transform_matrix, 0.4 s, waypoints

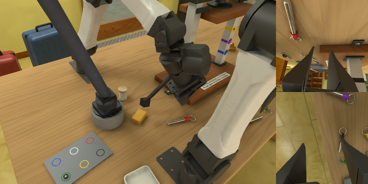R 304 -344 108, -8 4 -100, 0 100 4, 75. L 216 -101 41, 56 -11 -82, 30 95 8, 33. Camera -194 -394 465, 48 61 -64, 80 -60 3
right matrix: -0.997 -0.004 -0.081 0.304 -0.008 0.999 0.041 -0.344 0.081 0.041 -0.996 0.108; gripper: 0.075
left matrix: -0.776 0.296 0.557 0.216 0.286 0.952 -0.108 -0.101 -0.562 0.076 -0.824 0.041; gripper: 0.033

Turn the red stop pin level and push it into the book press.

right matrix: -0.997 -0.004 -0.081 0.304 -0.007 0.999 0.041 -0.344 0.081 0.041 -0.996 0.108
left matrix: -0.760 0.314 0.569 0.211 0.287 0.948 -0.138 -0.130 -0.582 0.058 -0.811 0.026
